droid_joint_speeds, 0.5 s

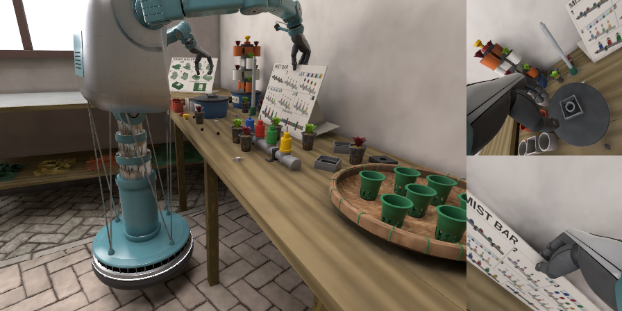R joints 107 35 -105 59 -93 68 -140, 647 -313 1027, -23 6 -97, 94 -25 -24, 0, tips 15 39 124, 21 51 125, 7 51 125. L joints 76 45 -74 131 43 -93 77, 451 147 992, 0 0 -100, -100 2 0, 49, tips 15 -15 125, 23 -79 125, 6 -79 126. Torso joints 318. Base. Camera -320 -1167 1078, 56 76 -34, 81 -59 1

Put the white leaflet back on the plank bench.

[-0.03, -0.04, 0.02, -0.10, 0.02, -0.02, -0.09, 1.00, 0.000, 0.000, 0.000, 0.000, 0.000, 0.000, 0.000, 0.000, 0.000, 0.00, 0.00, 0.00, 0.00, 0.00, 0.00, 0.00, 0.48, 0.000, 0.000, 0.000, 0.000, 0.000, 0.000, 0.000, 0.000, 0.000, 0.000, 0.000, 0.000, 0.000]
